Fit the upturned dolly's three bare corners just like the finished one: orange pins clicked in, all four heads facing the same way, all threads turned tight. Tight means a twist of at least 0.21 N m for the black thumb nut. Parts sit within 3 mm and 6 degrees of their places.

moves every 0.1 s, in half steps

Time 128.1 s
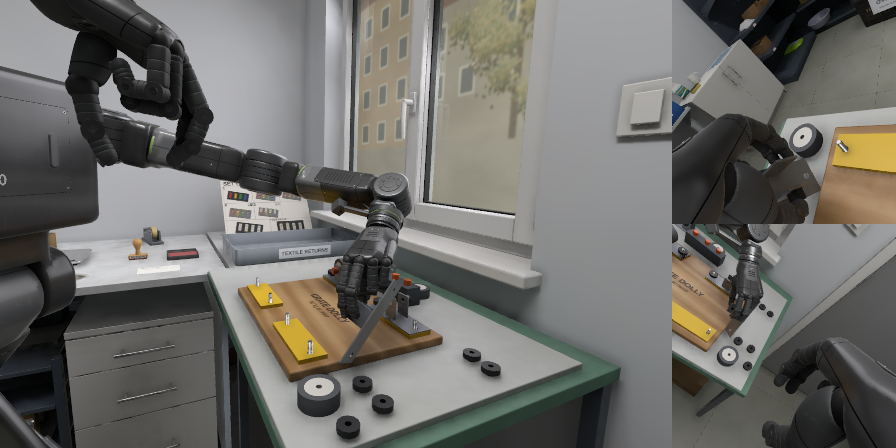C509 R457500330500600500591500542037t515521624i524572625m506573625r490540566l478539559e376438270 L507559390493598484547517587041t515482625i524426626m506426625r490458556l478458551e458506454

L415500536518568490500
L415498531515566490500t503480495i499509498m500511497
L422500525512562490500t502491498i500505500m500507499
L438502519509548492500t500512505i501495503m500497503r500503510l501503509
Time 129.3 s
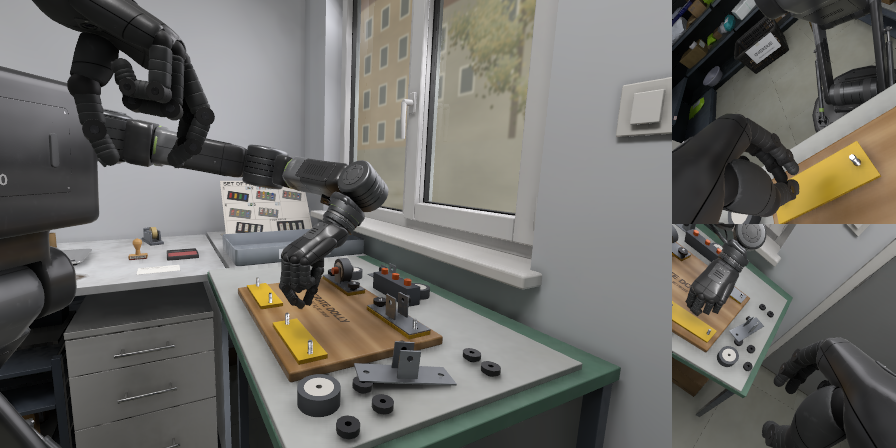C509 R457500330500600500591500542037t515521624i524572625m506573625r490540566l478539559e376438270 L486559399499600499588501548000t515460625i524444625m506446625r490460566l479461560e457503462

L498490501t500497500i500505500
L498476501m500501500
L498466501t500491497i499504499m500504498r500500499l500499498
L498464501502500499500t501482493i498507497m499508496r500500497l501500497
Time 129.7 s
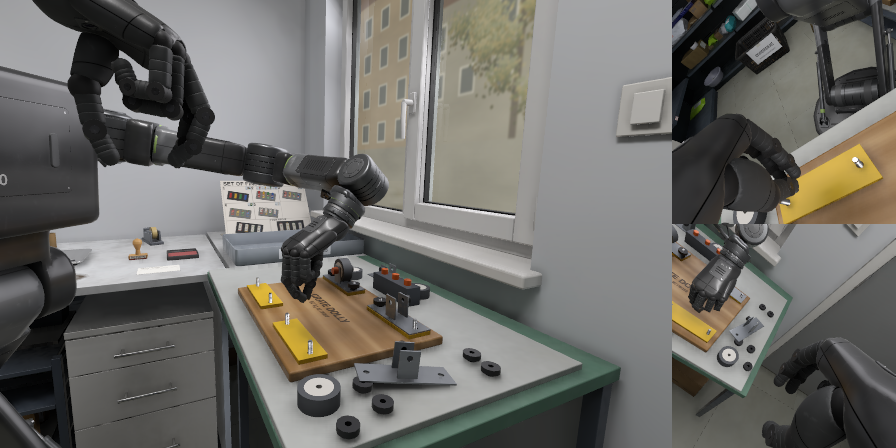C509 R457500330500600500591500542037t515521624i524572625m506573625r490540566l478539559e376438270 L486556399499600499588502548000t515458625i524448625m506448625r490460566l479461560e458502462

L498472501t502482493m499509496l501500497
L498486501502500499500t501492497i499503498m500504498r500500497l501499497
Lt500498499i500500499m500501499r500500497l501500497
L498498501m500501499r500500497l500500498
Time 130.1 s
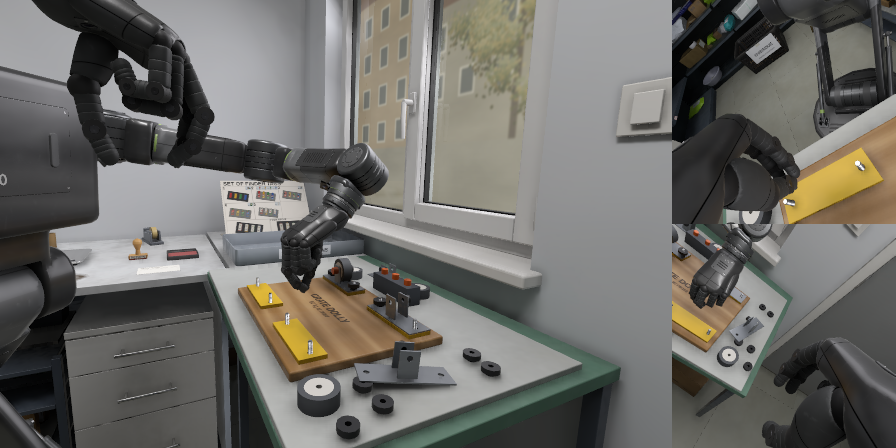C509 R457500330500600500591500542037t515521624i524572625m506573625r490540566l478539559e376438270 L486552399500600500588500548000t515456624i523447625m506449625r490460562l479460556e458500463

Li500501500r500499498l500499498
Ll500499499 B504498500
Lr500498499l500499500 B515492498
Lr500499500 B529485496
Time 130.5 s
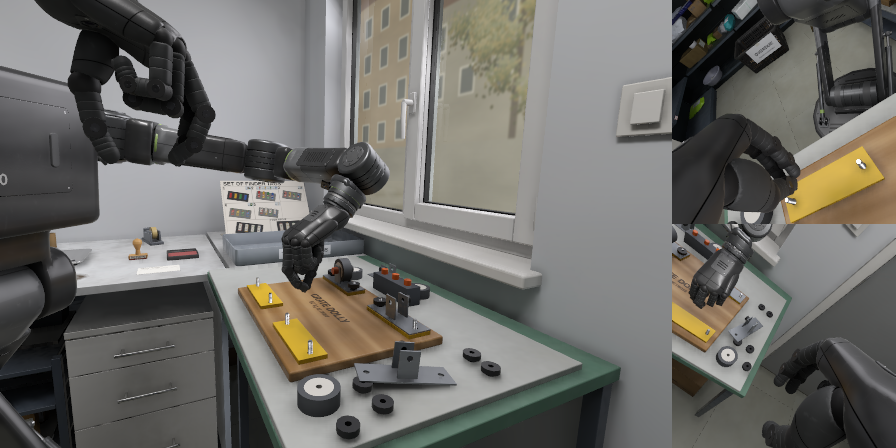C509 R458499330501600500591499541037t515521624i524572625m506573625r490540566l478539559e378438269 L487552398500600500588500548000t515456624i524447625m506449625r490459560l479460554e460500461

B539480495
B541479495
B536481495
B523488497
